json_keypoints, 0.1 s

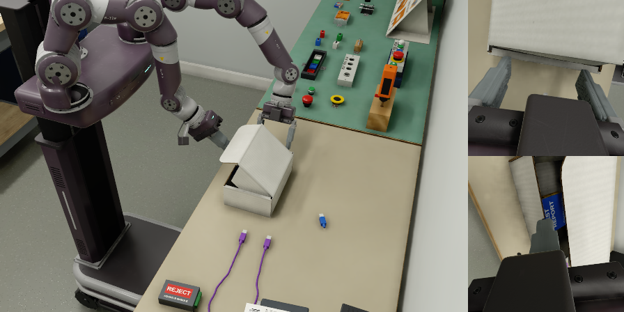R 437 4 122, 67 15 -73, 74 -1 68, 0. L 547 116 82, 0 -45 -89, -100 0 0, 90. Base. Camera 855 -1011 1059, -27 70 -66, 93 36 0
{"right": {"points": [356.5, -14.7, 209.0, 429.6, 3.6, 115.0, 444.3, 3.5, 128.6]}, "left": {"points": [547.6, 169.8, 189.6, 492.2, 116.3, 82.5, 601.8, 116.0, 82.1]}, "base": [0.0, 0.0, 0.000]}

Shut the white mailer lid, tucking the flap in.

{"right": {"points": [357.6, -14.5, 208.0, 430.4, 3.8, 113.9, 445.4, 3.6, 127.7]}, "left": {"points": [546.8, 167.8, 184.3, 491.8, 115.4, 76.5, 601.4, 115.0, 76.4]}, "base": [0.2, -0.1, 0.000]}
